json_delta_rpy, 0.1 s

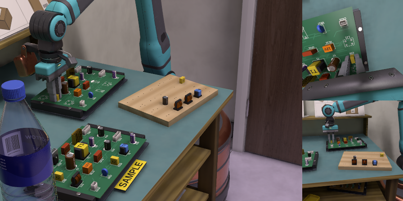R 714 73 885, 1 0 -100, 98 21 1, 17. Camera 1655 1109 1582, -72 -52 -46, -58 82 -2

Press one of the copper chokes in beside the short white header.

{"arm": {"position": {"x": 0.0, "y": -0.3, "z": 1.1}, "grip": 0.22}}
